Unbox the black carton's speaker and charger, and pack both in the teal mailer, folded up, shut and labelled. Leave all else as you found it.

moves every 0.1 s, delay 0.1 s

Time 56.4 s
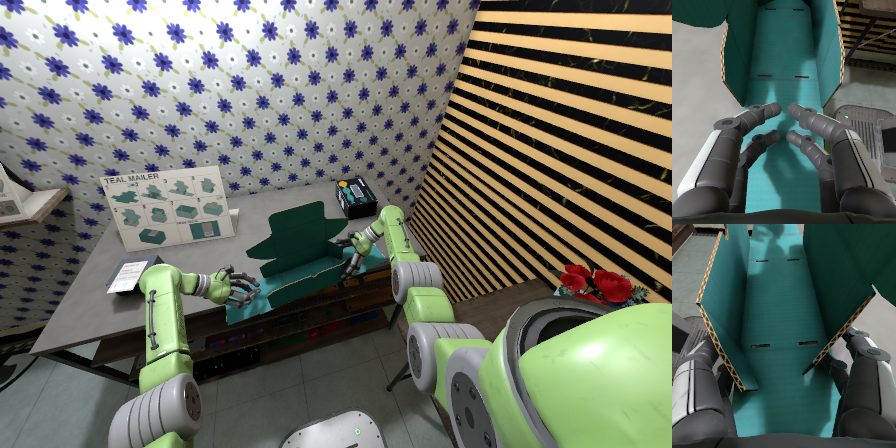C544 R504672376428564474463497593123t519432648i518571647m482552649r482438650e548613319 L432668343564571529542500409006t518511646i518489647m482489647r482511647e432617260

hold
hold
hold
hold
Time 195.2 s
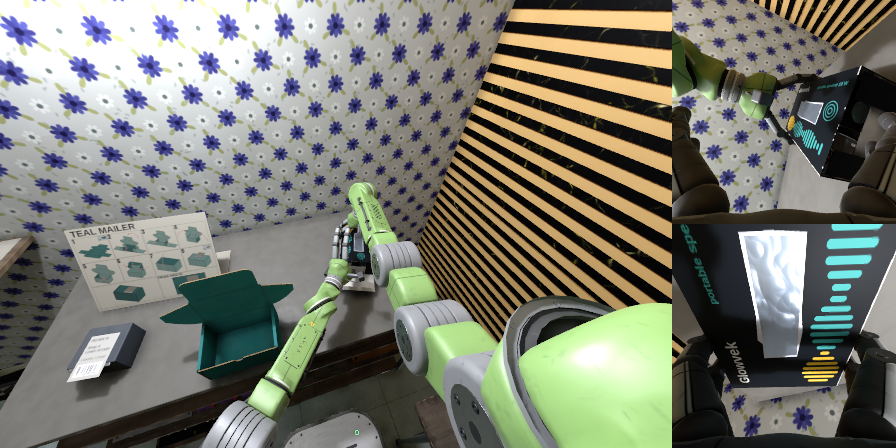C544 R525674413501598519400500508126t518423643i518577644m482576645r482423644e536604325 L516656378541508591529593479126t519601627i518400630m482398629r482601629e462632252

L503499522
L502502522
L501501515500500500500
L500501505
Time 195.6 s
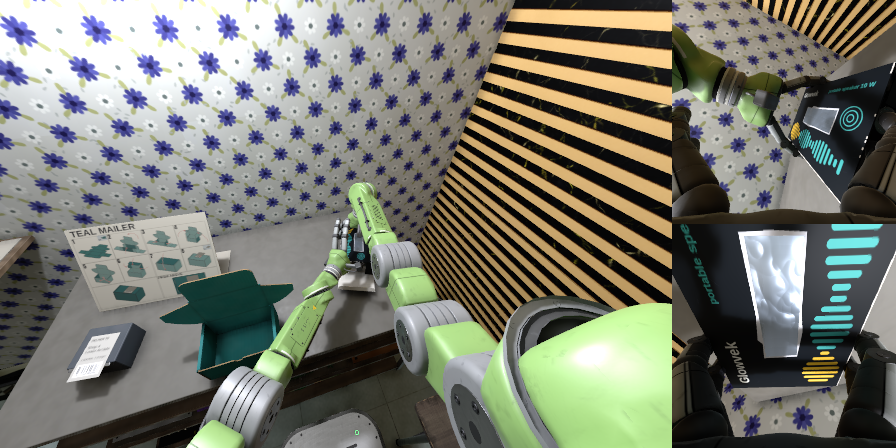C544 R525674412501598519400500508126t518423643i518577644m482576645r482423644e536604325 L517655387546506589531592477126t519601627i518400630m482398629r482601629e464622263

L500505501r500501499
L499510503
L499514504
L499514504r500502499
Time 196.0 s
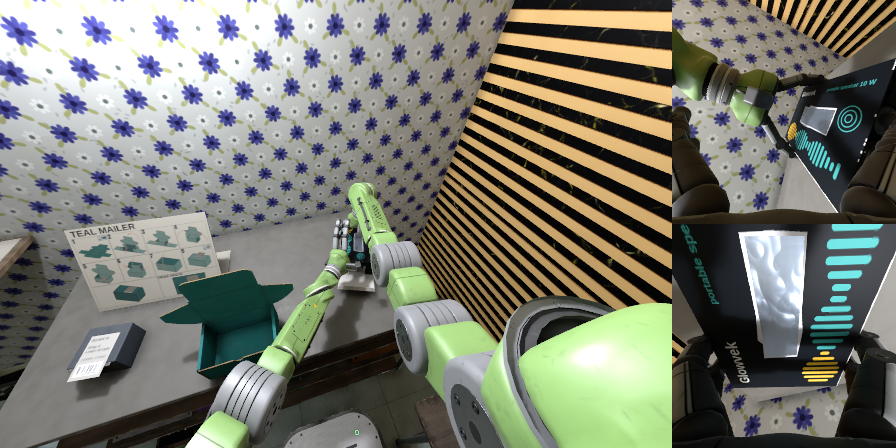C544 R525674413501598519400500508126t518423643i518577644m482576645r482423644e535604325 L518658389545507589532592477126t519601627i518400630m482398629r482601629e465622266

L499511502
Lr500503498
Lr500504497
Lr500504496
L497506497502501503500r500505495
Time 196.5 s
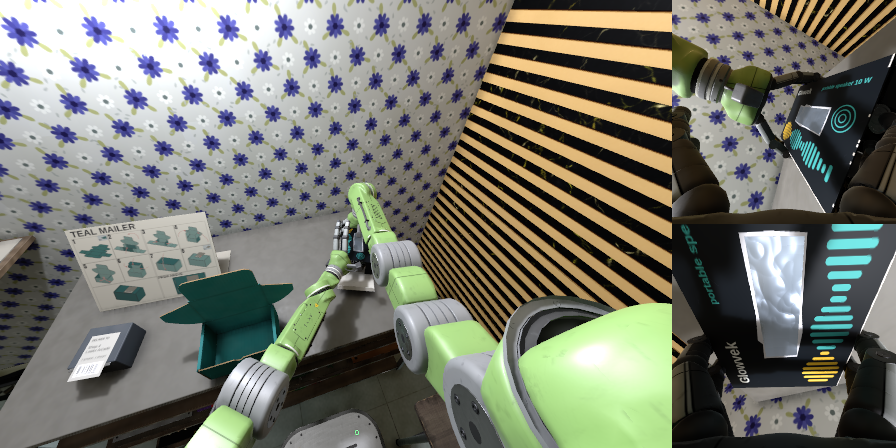C544 R525674413501598519400500508126t518423643i518577644m482576645r482423644e535604326 L518660389545507589533591476126t519601627i518400630m482398629r482600631e466623268

L498506493501501504500
L498506490500501504500r500507494
L499507488500501504500r500509492
L500507487499500504500r500510491
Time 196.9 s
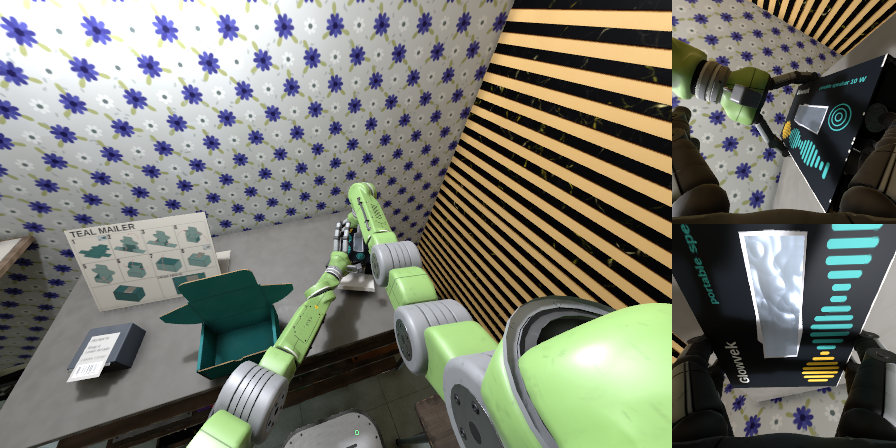C544 R525674413501598519400500508126t518423643i518577644m482576645r482423644e535604325 L518660388545508589531592476126t519601627i518400630m482398629r482597633e465624265

L500507486498500504500r500511489
L501509485497500504500r500514487
L501510485r500517485
L501509488497500502500r500521481
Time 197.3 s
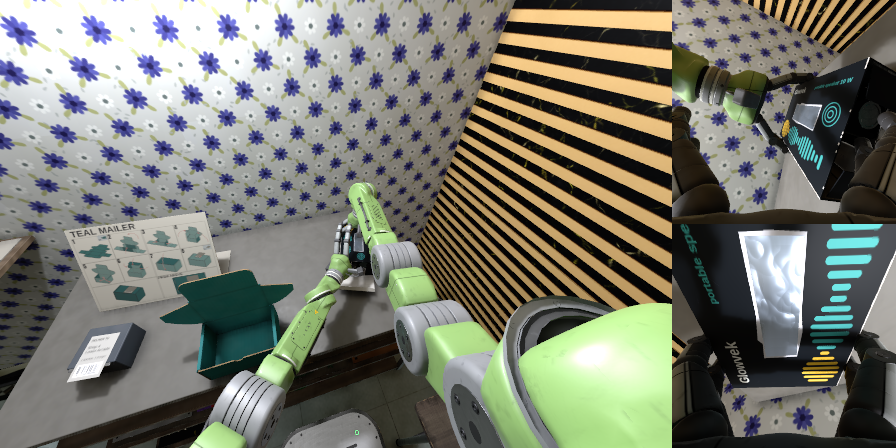C544 R525674412501598519400500508126t518423643i518577644m482576645r482423644e536604325 L518660384544510589527593476126t519601627i518400630m482398629r482591637e465625262

L500510492497500502500r500524478
Lr500527475
Lr500527472
Lr500527470
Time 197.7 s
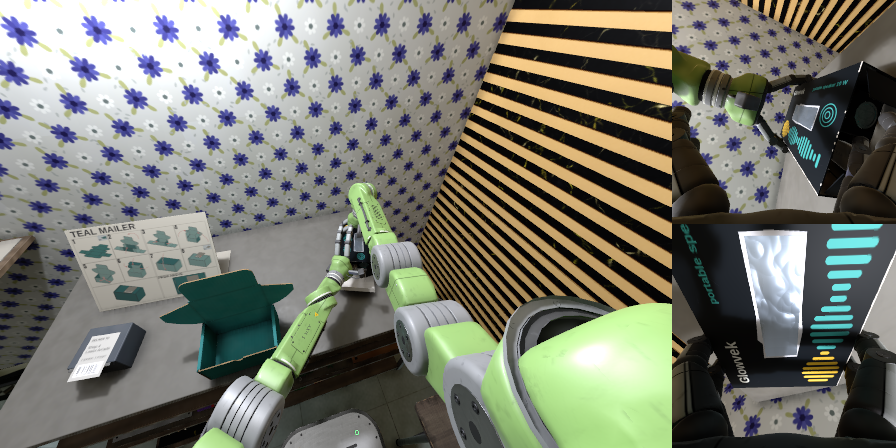C544 R525674412501598519400500508126t518423643i518577644m482576645r482423644e536604325 L519660383544510589527593477126t519601627i518400630m482398629r482592638e464625260

L500512491495500502500r500529468
L501513488493501503500r500529467
R502505497499499500500 L502514485492501504500r500528468
L502515483491501505500r500527469
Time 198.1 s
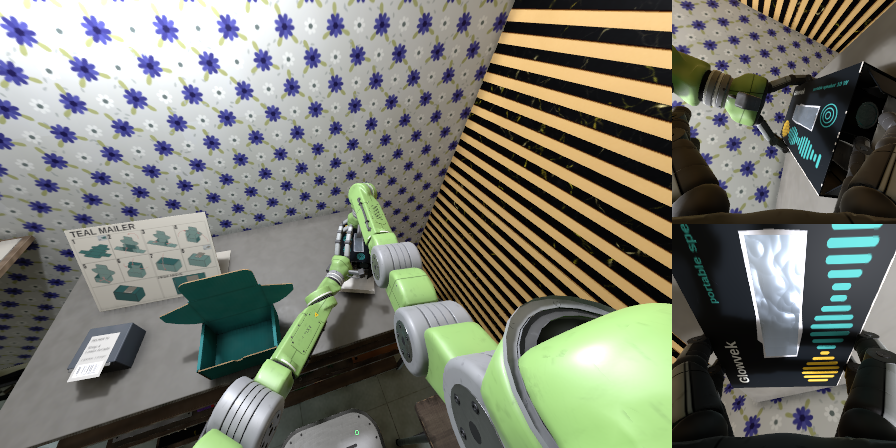C544 R525674412501598519400500507126t518423643i518577644m482576645r482423644e536604324 L519659382544511589526593476126t519601627i518400630m482398629r482593637e464624260

L502514484491501505500r500520475
L501514488493501504500r500518477
L500513490495501503500r500516478
L499513492496500503500r500515480
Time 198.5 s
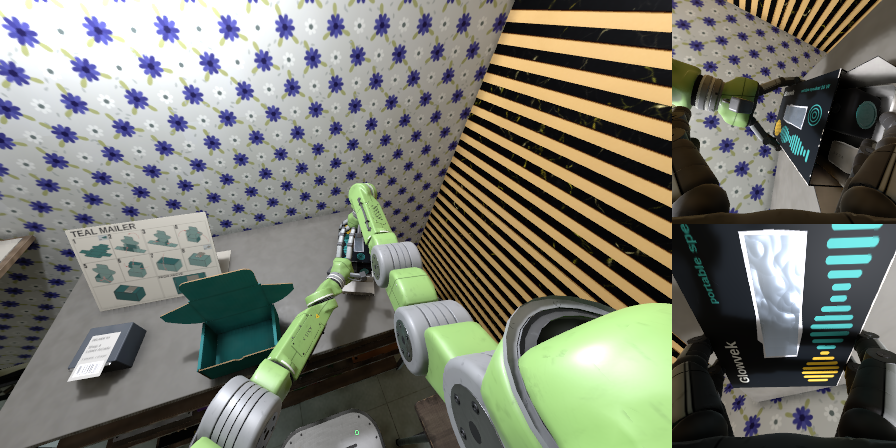C544 R525674413501598519400500507126t518423643i518577644m482576645r482423644e536604325 L520661379545519587522592469126t519601627i518400630m482398629r482599633e465618259

Lt498499501r500513481
Lr500514481
Lt498500500r500514480
Lr500514480
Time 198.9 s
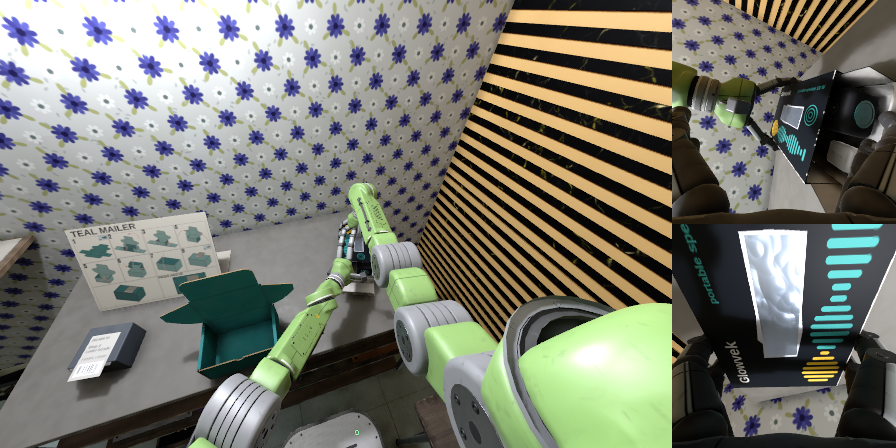C544 R525674413501598519400500507126t518423643i518577644m482576645r482423644e536604325 L520661378545521587522592467126t520601627i518400630m482398629r482598633e465616259

Lt497500500r500514480
Lr500514480
Lt497500500r500514480
Lr500514480
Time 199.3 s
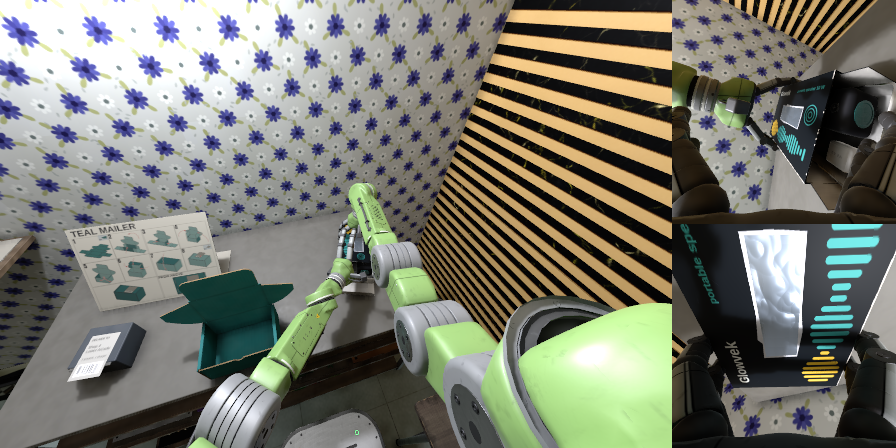C544 R525674413501598519400500507126t518423643i518577644m482576645r482423644e536604325 L520661378545521587522592467126t519601627i518400630m482398629r482598633e465615259

L498511493497499503500r500514480
L498511487495498504500r500514480
L499511481492497505500r500515480
L499510479491496506500r500515480
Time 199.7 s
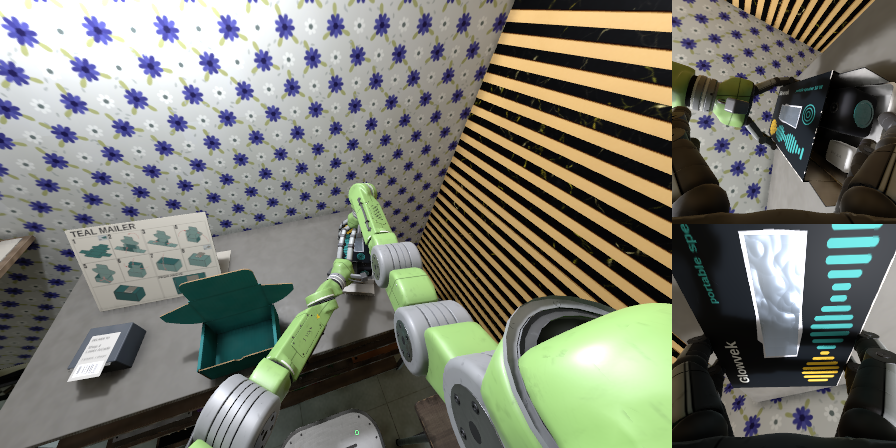C544 R525674412501598519400500507126t518423643i518577644m482576645r482423644e536604325 L520662376545523586521591465126t519600627i518400630m482398629r482598633e465614258

L498510479491496507500t497501500r500515480
L499510478490498507500r500515480
L500511475490500508500r500514480
Rt501508503r500540508 L502512473490502508500t497501499r500514480
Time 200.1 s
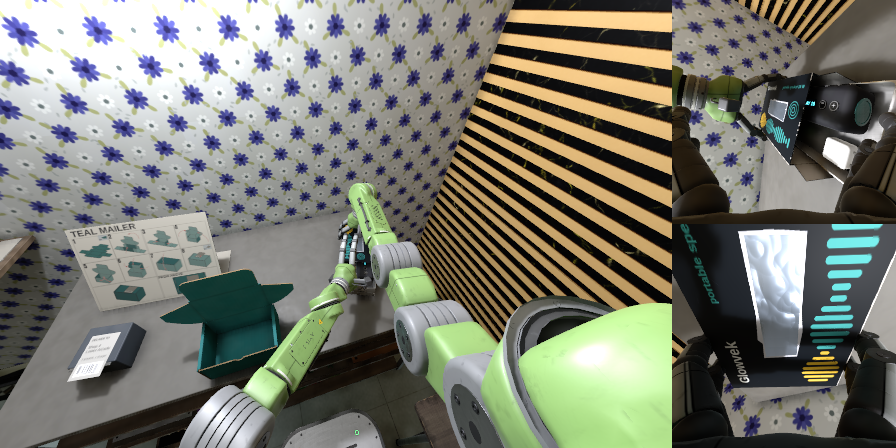C544 R525674413501598519400500507126t518423643i518577644m482576645r482423644e536604325 L520662369539536585517588455126t518601627i518400630m482398629r482598633e464609253

L501513472489503508500t498501499r500514480
L501513473490504507500r500514481
L502513472490504507500t499501499r500513481
L502512472490503508500r500512482
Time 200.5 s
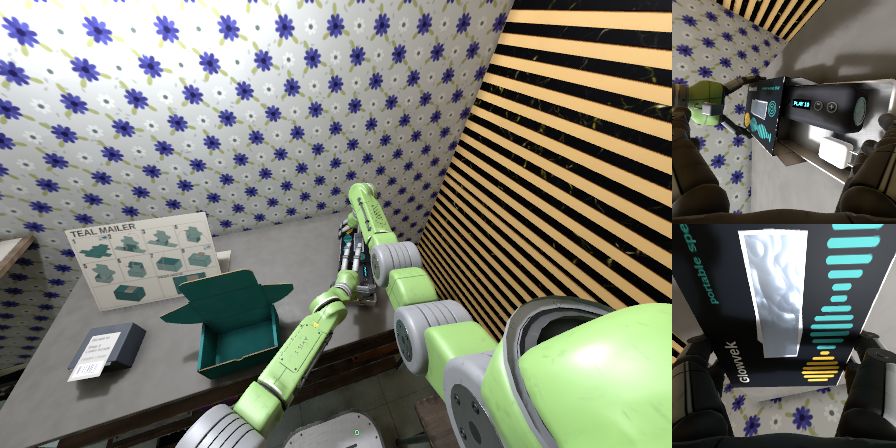C544 R525674413501598519400500507126t519423643i518577644m482576645r482424644e536604325 L522664361539548579510583445126t517601627i518400630m482398629r482600632e462609247

L502512472491503508500r500512482
L502513472491503507500t499501499r500512482
L501512476492503506500r500512482
L500510485r500512483
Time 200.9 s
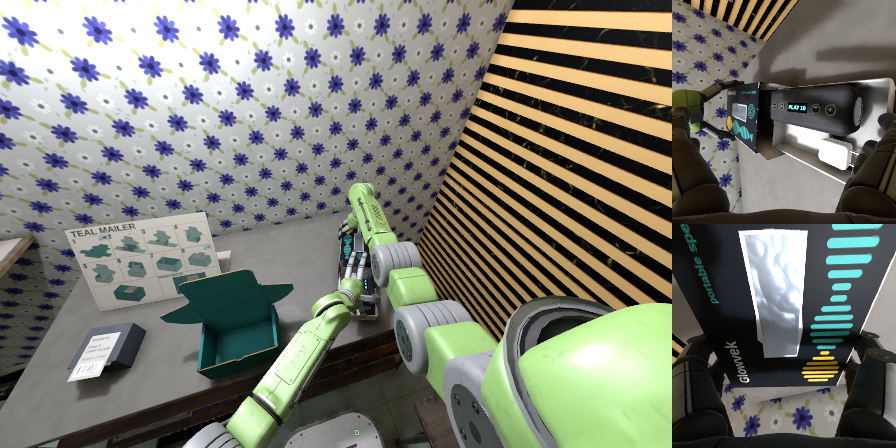C544 R525674413501598519400500507126t519423643i518577644m482576645r482423644e536604325 L523667349538562569500574433126t518601627i518400630m482398629r482601631e460611242

L499508492t499501499r500511483
L498507496500500503500r500510484
Lr500510484
L499507497t499502498r500510484
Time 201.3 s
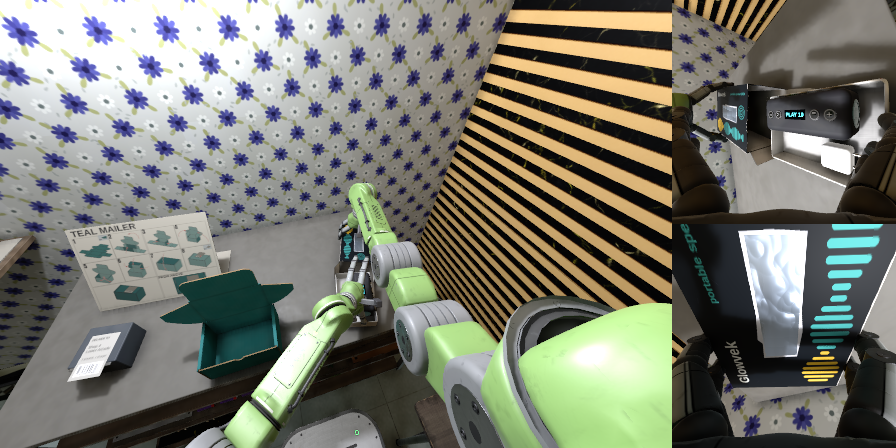C544 R525674413501598519400500507126t519423643i518577644m482576645r482423644e536604325 L523668346537566565498571430126t518601627i518400630m482398629r482603629e460612241

Lr500510484
R500500500500500500500 Lt499502498r500510484
Lr500510484
Lr500510484
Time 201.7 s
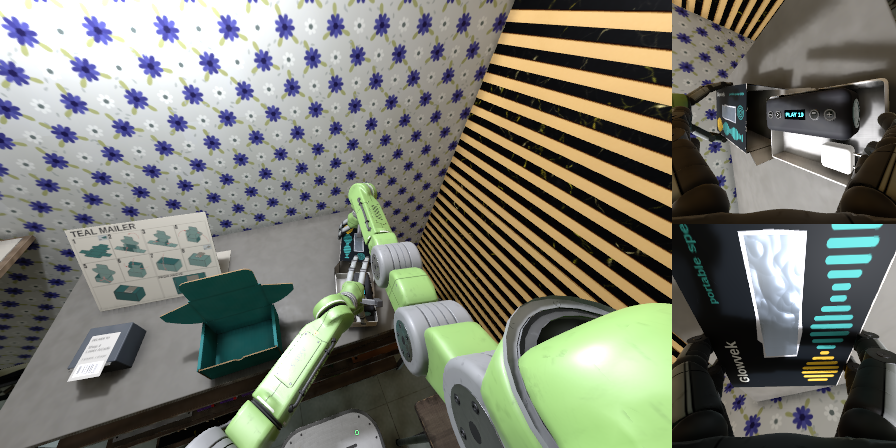C544 R525674413501598519400500507126t519422643i518577644m482576645r482423644e536604325 L524668346537566565497571429126t518601627i518400630m482398629r482603629e460611241

Lt500502498r500510484
L498507496501500501500r500509484
R500499499500500500500 Lr500509485
Lt499503498r500509485
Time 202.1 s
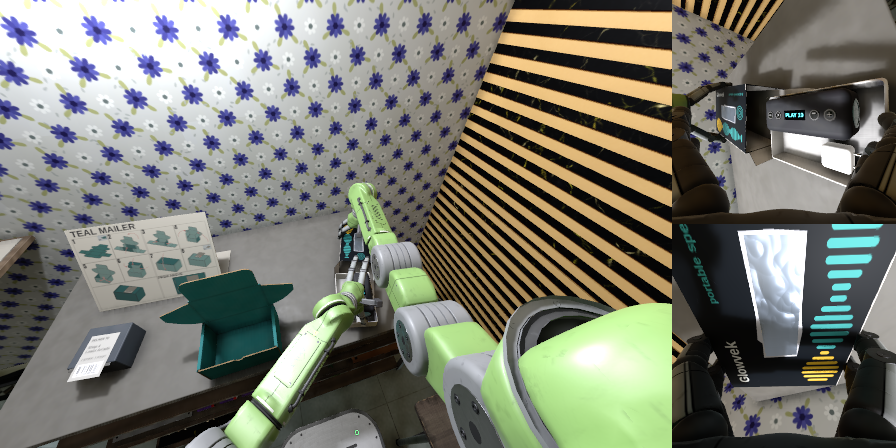C544 R525674413501598519400500507126t519422643i518576644m482576645r482423644e536604325 L523668346537566565497571429126t519600627i518400630m482398629r482603629e460611241

Lr500509485
Lr500509485
Lr500509485
Lr500509485
Lt499502497r500509485
Lr500509485
Rt499506502i500488505m500473507r500528508 L498504496r500509485
Rt500502501i500496502m500492503r500508503 L498495496t499503497r500509485
Rt500499500i500501500m500501500r500499500 L499484496r500509485
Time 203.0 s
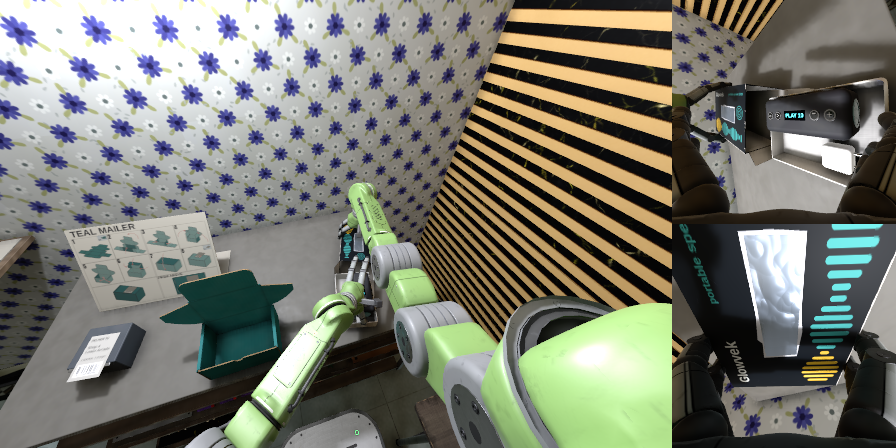C544 R525674412501598519400500508126t519422643i518576644m482576645r482423644e535605324 L523668345537567565497570429126t519600627i518400630m482398629r482603628e460611240

Rt500499500i500501500m500501500r500499499 L500474497r500509485
Rt500499500i500501501m500501501 L499474497t500502498r500506488
Rt500499500i500500501m500501500r500500499 L499484498t500502499r500496503
Rt500495497i500504498m500504497r500495496 Lt501501499r500493507
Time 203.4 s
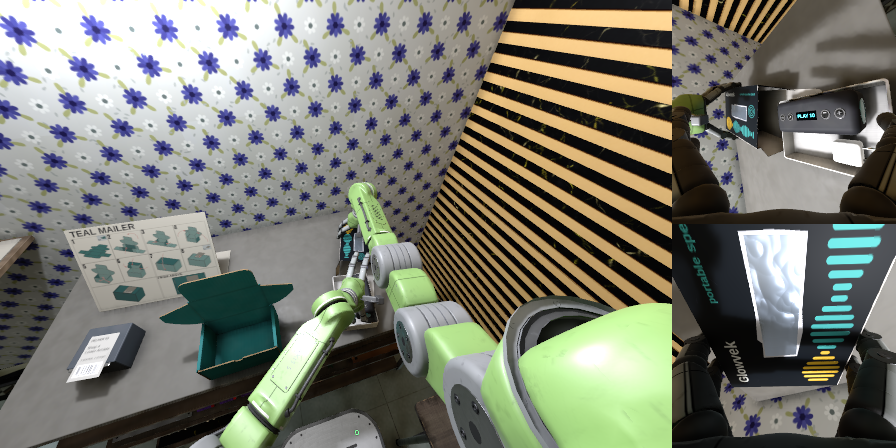C544 R525674412501598519400500508126t519419642i518581643m482580644r482420643e536604324 L523659344536566566496571430126t518600628i518400630m482398629r482611620e458612238

Rt500491494i500508494m500508494r500486491 L500499499r500493507
R500497498t500487490i500514489m500514489r500479487 Lr500497502
R500487495499499500500
R503477492t500509506i500493505m500494504r500506504
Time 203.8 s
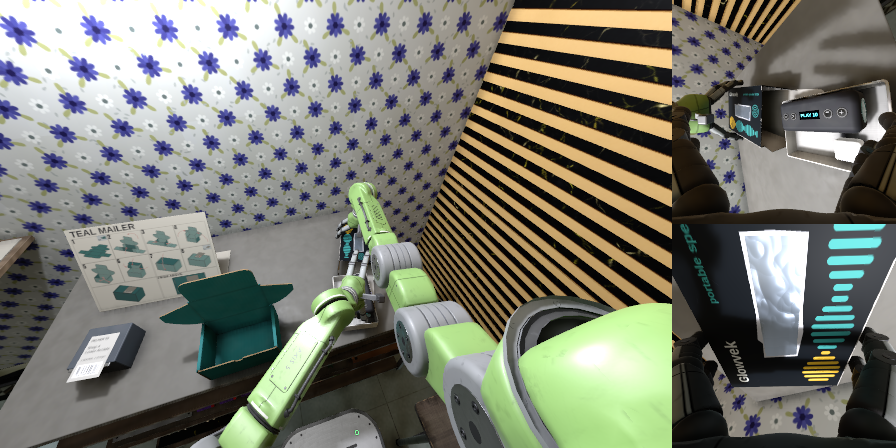C544 R525674412501598519400500507126t519411637i518588638m482587639r482408635e535604324 L523658344536566565496571430126t519601627i518400630m482398629r482600632e458613238

R513473492t500514511i500489508m500488509r500512508
R523476491499502500500t500513510m500488508
R532482491498509502500t500511507i500490506m500488507r500508505
R536488490497517503500t500510503i500488505m500487504r500510506
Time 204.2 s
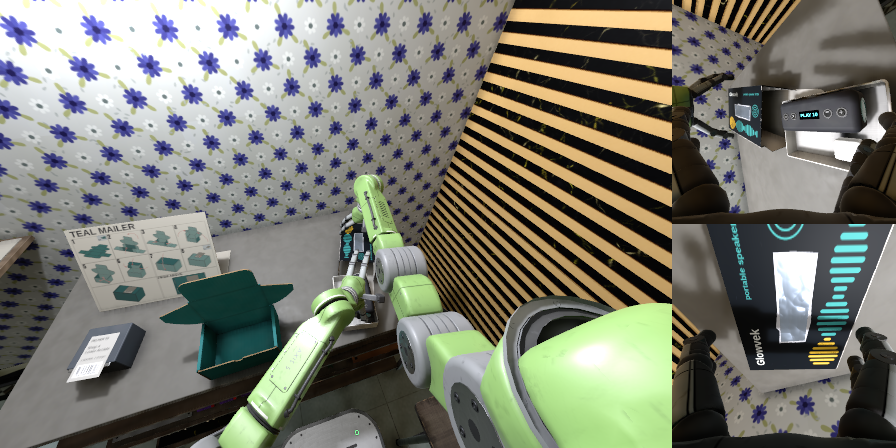C544 R530664409501598518400500508126t519419643i518584641m482582642r482412638e538604321 L523658344536566566496571430126t519601627i518400630m482398629r482598633e459613238

R536492487496522504500t500509502i500486504m500488503r500514507
R531492483496523504500t500507500i500488502m500490501r500513506 L500499498498499501500t500496503i500504503m500504503r500500498
R526493478496522503500t500502500i500490501m500490501r500511504 L500497494492497504500t500495504i500506503m500506503r500498499
R521493475496521503500t500501500i500489500m500487500r500509502 L501494493486495508500t500495504i500506503m500506503e514498518
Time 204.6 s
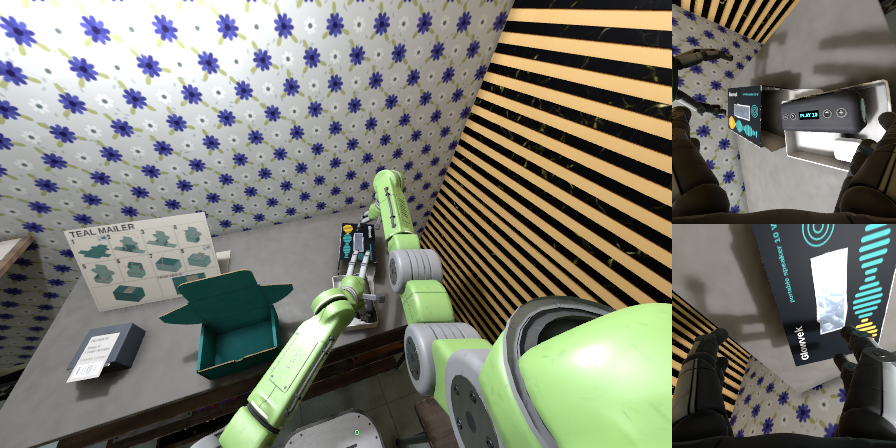C544 R544660404500599513407495536123t519430647i518569646m482568646r482424645e545604318 L523658344535567565496570429126t519600628i518400630m482399629r482599633e458612238

R517495472497521503500t500502500i500487500m500487500r500512501 L503493498483494510500t500495504i500505502m500506503e522498529
R515496471497521503500t500506500i500487500m500488500r500512500 L504495505482493510500t500499501i500502501m500501501r500499500e528495538
R512497470496521504500t500510500i500487500m500488500r500511500e503502490 L504498510482493510500t500494504i500510506m500510506r500491506e530488543
R511496470496521504500t500510500i500487500m500487500r500511499 L504500512482493511500t500499502i500499500m500501500r500498501
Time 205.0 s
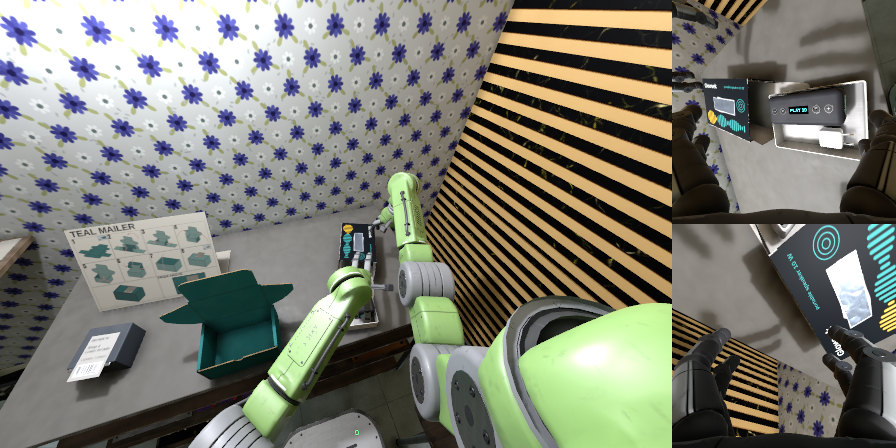C544 R553658393499600509422493563106t519434647i518555646m482554646r482438647e549605311 L524657344521584550495552415126t519594632i518408634m482407634r482595633e466611249

R511496469497521504500t500509500i500487500m500488500r500511500 L504502512482493511500t500497502i500506503m500507504r500493504
R511496468496521503500t500509500i500487500m500488500r500512500 L503502510482493510500t500501500i500495497m500496497r500502498e530476545
R511496468496521504500t500509500i500495500m500495500r500512500 L503504508482494510500m500496498e529481544
R511496469496520504500t500510500i500495500m500495500r500512500 L502506508483494510500e528481544
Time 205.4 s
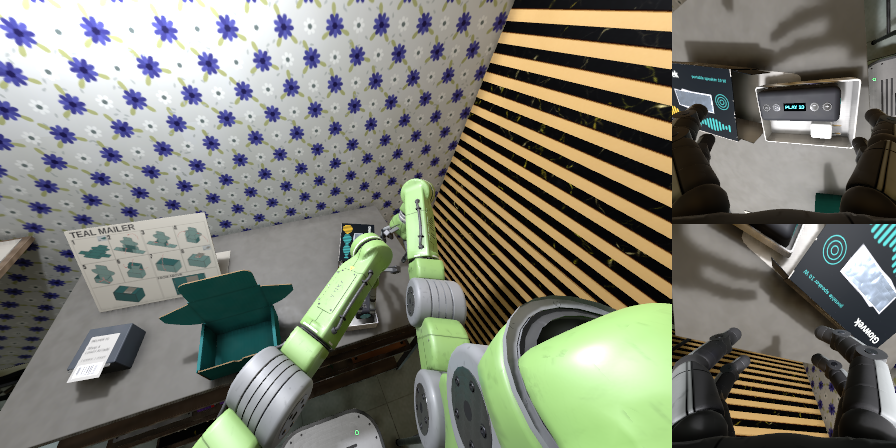C544 R557657380495600506446493584078t519446647i518540646m482540646r482451647e551607301 L525660348503596527499527404126t519592635i518412637m482411637r482589636e479603267

R511496470496520504500t500510500i500496500m500497500r500512500 L502509506484494509500r500502499e526479543
R511496470496520503500t500510500m500497500r500505500 L502510504485494508500
R510497469496520503500t500510500r500505500 L501508501491496505500
R510496469496520504500t500502500i500494500m500494500r500505500 L500503500
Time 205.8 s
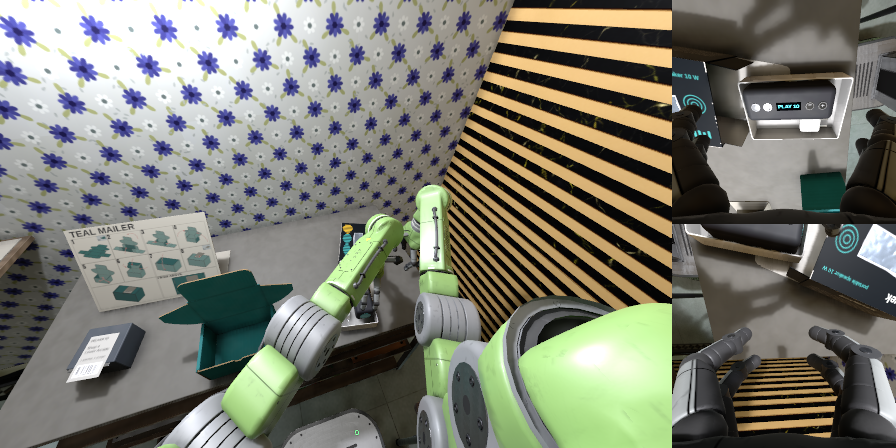C544 R562655368491600503473495596061t519458647i518535646m482535647r482464647e553606291 L525664350488599502505502400126t519593634i518407634m482407634r482593634e490593285

R511496468496521504500t500507499i500486498m500486498r500516498 L499502498e500512501
R510496470497520503500t500501500i500499500m500499500r500501500
R506498480498513502500t500503500i500504500m500504500r500497500
Ri500508501
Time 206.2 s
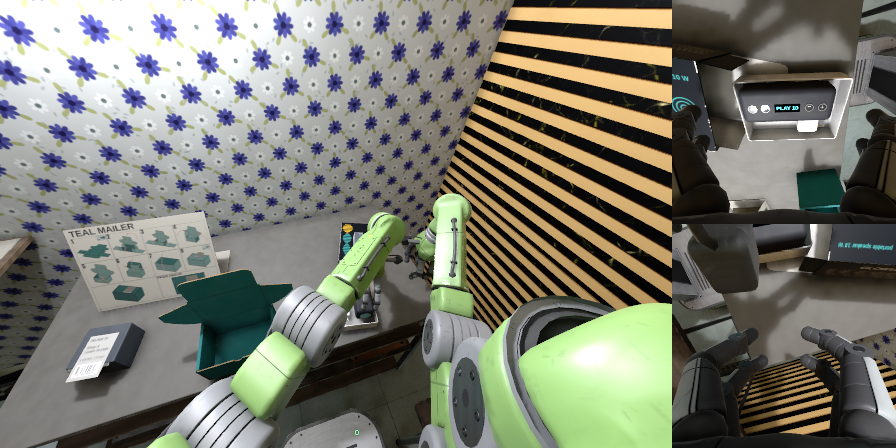C544 R567653356487599502503498600045t519465646i518526646m482526646r482473646e554605282 L525664350486599499506500400126t519593634i518407634m482407634r482593634e491594287

hold
hold
R499499499e500499502 L497509497500498500500e499509500
L495518494500495500500e498517499
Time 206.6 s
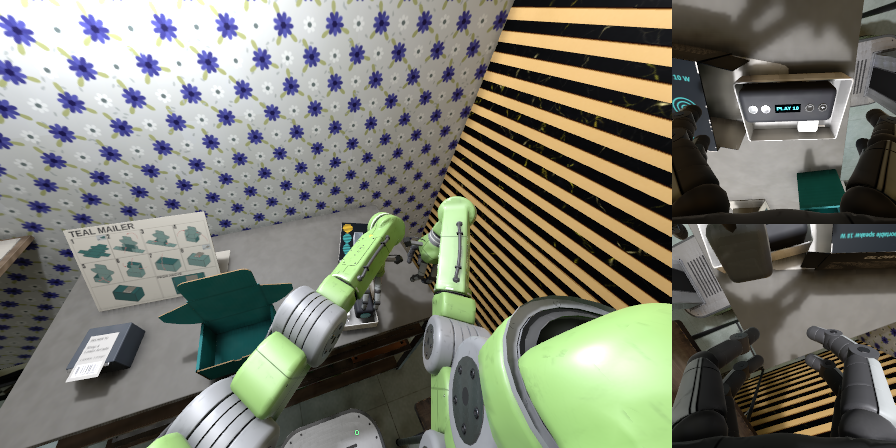C544 R568653354486599501507500600052t519466647i518534646m482534646r482466646e554606280 L525665350486599499506500400126t519593634i518407634m482407634r482593634e491593287

Re501501502 L495524494500494500500e498517499
L496524496500495500500
L497526497
L496531496
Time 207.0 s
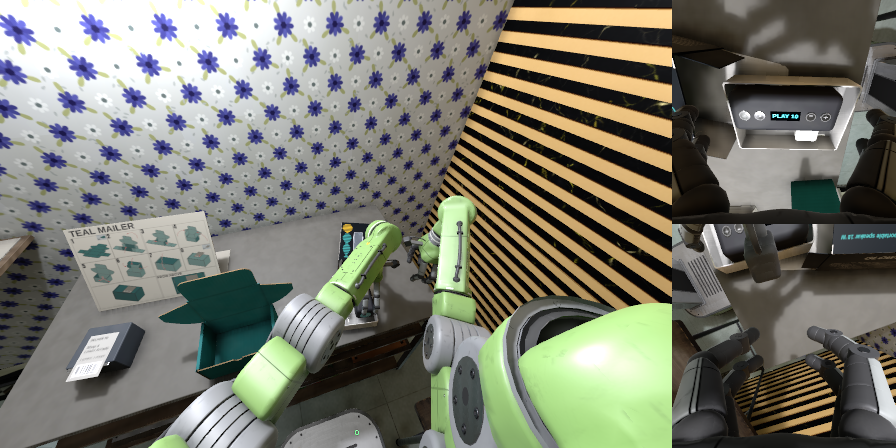C544 R568653354486599502507499600052t519466647i518534646m482534646r482466646e554606281 L525672350487599500514502401126t519593634i518404632m482407634r482593634e490600286

L495529496i500507504
Lt500496503i500506504m500502501r500497502
Lt500490507i500513508m500508505r500491506
L494518496t500487509i500514509m500511508r500488508
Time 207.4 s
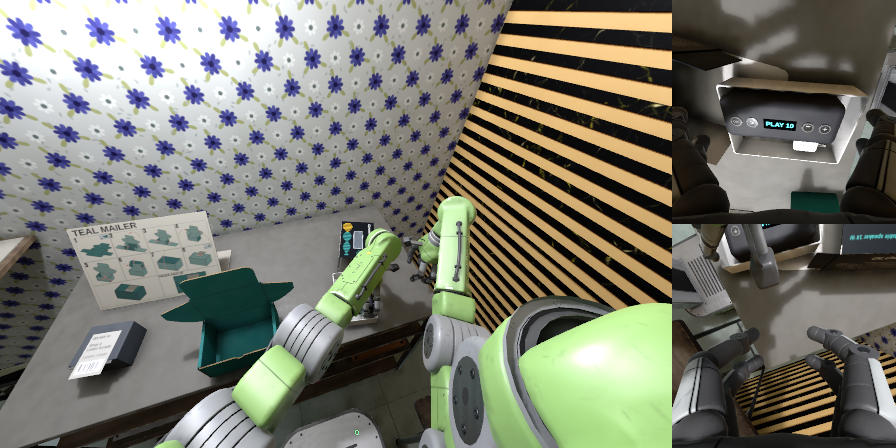C544 R568653355486599502507499600052t519466647i518534646m482534646r482466646e554606284 L526676352488599508515510402126t519592635i518397628m482407634r482593634e490604286

Lt500488508m500512508r500488508
Lt500489506m500512507r500489507
Lt500492504m500513506r500489506
Lt500493502i500502502m500511504r500489504
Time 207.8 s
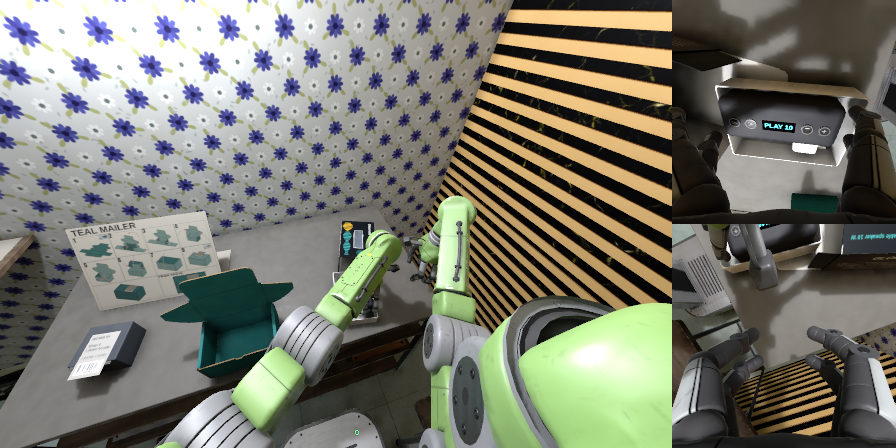C544 R568653355486599502507499600052t519466647i518534646m482534646r482466646e554606283 L526676352488599509515510402126t519578645i518396627m482419643r482580643e490605285

Lt500506496m500509502r500491502
Lt500501499i500510507m500503501r500494502
Lt500494502i500521515m500516506r500485505
Lt500482506i500530520m500528508r500474506
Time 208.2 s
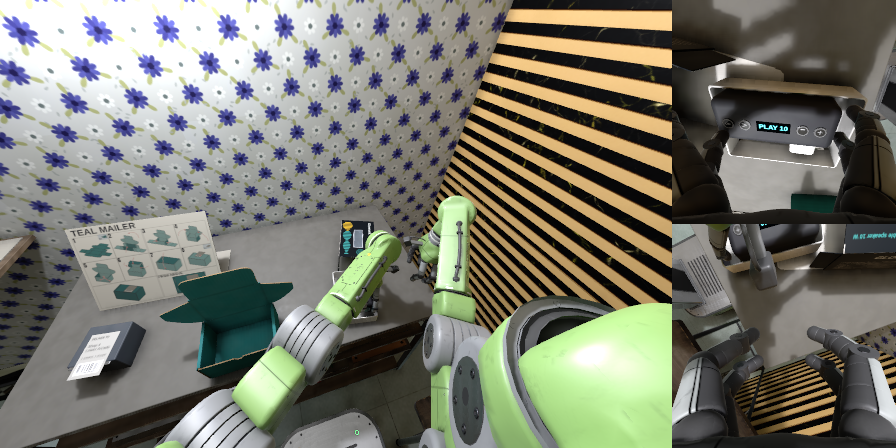C544 R568653355486599502507499600052t519466647i518534646m482534646r482466646e554606283 L526677351487599507515509402126t519578643i518391623m482425644r482570647e490604285

Lt500484505i500530520m500528507r500473506
Lt500488503i500530519m500527506r500474505
Lm500525505r500479503
Lt500497501i500529518
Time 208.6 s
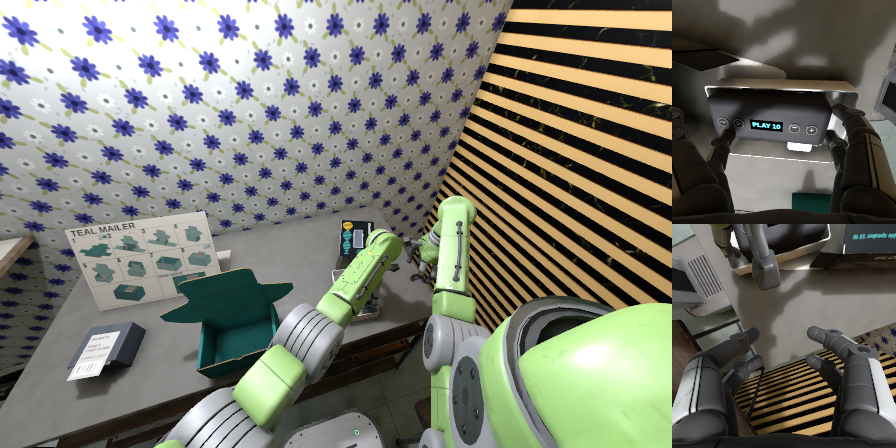C544 R568653355486599502507499600052t519466647i518534646m482534646r482466646e554606282 L526676352487599508515510402126t519561649i518395626m482432648r482558651e490604285

Lt500498501i500530517m500524504r500483501
L493515491t500494502i500534518m500527504r500481500
L493508491r500480499
L493498491i500534517m500525502
